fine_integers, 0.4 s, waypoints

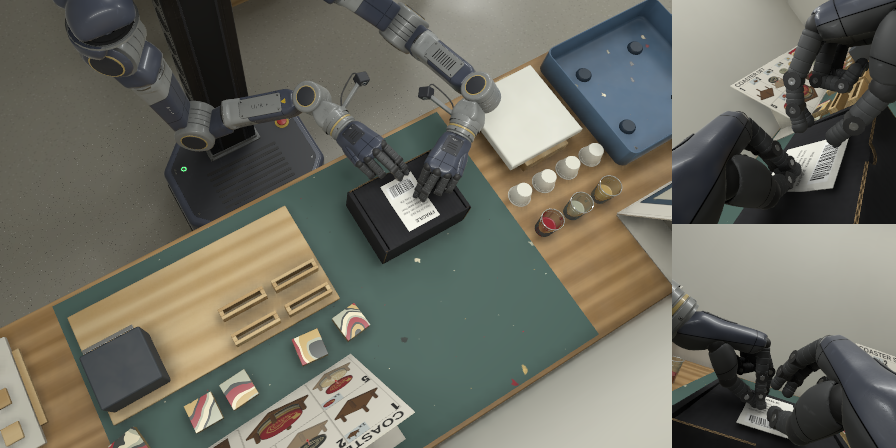R 508 175 117, 74 35 -57, 64 -10 76, 16, tips 15 32 124, 24 62 125, 7 62 125, -10 40 66, -21 39 59. L 567 202 89, 30 -49 -82, -42 70 -58, 0, tips 15 -46 122, 24 -49 125, 7 -50 126, -10 -41 61, -22 -41 55. Base. Camera 888 -237 1211, -29 21 -93, 51 86 3
50845,17514,11668,17138,18472,12230,1556,1476,3156,12405,2379,6232,12510,663,6193,12474,-978,4017,6572,-2139,3863,5909,56673,20189,8851,-7684,27375,-8707,0,1541,-4622,12199,2446,-4940,12533,713,-4998,12607,-1019,-4085,6065,-2175,-4053,5494,0,0,0

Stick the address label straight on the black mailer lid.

50273,17553,11938,17051,18427,12281,1631,1459,3164,12407,2378,6239,12509,661,6201,12472,-983,4009,6553,-2074,3856,5801,56670,20171,8148,-7731,27480,-8598,57,1578,-4806,12180,2253,-4453,12338,622,-4384,12333,-1039,-4124,6013,-2103,-4050,5454,-20,-33,0
